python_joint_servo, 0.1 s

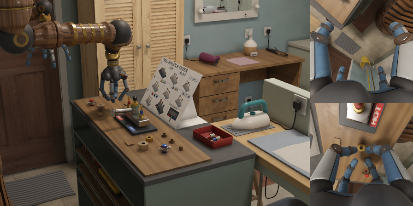R joints -10 86 -110 71 94 -69 -70, 622 250 99, -1 0 -100, -87 50 0, 41, tips 0 -31 179, 31 0 179, 0 30 179, -31 0 179. L joints -73 -66 101 143 83 -115 122, 343 487 283, 0 0 -100, 0 -100 0, 195, tips 0 110 179, 110 0 179, 0 -110 179, -110 0 179. Torso joints 452. Base. Camera -132 -1830 884, 40 85 -35, 90 -43 -1
right.servo_j([-0.167, 1.508, -1.928, 1.233, 1.633, -1.213, -1.217])
right.gripper.move(0.041)
right.move_thumb(0.000, -0.031, 0.179)
right.move_index(0.031, 0.000, 0.179)
right.move_middle(0.000, 0.030, 0.179)
right.move_ring(-0.031, 0.000, 0.179)
left.servo_j([-1.274, -1.155, 1.762, 2.494, 1.452, -2.012, 2.131])
left.gripper.move(0.195)
left.move_thumb(0.000, 0.110, 0.179)
left.move_index(0.110, 0.000, 0.179)
left.move_middle(0.000, -0.110, 0.179)
left.move_ring(-0.110, 0.000, 0.179)
torso.move(0.452)
base.move(0.000, 0.000, 0.000)

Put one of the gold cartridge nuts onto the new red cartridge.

right.servo_j([-0.167, 1.496, -1.931, 1.231, 1.620, -1.202, -1.207])
right.move_thumb(0.000, -0.030, 0.179)
right.move_index(0.030, 0.000, 0.179)
right.move_ring(-0.030, 0.000, 0.179)
left.servo_j([-1.273, -1.155, 1.761, 2.494, 1.452, -2.011, 2.129])
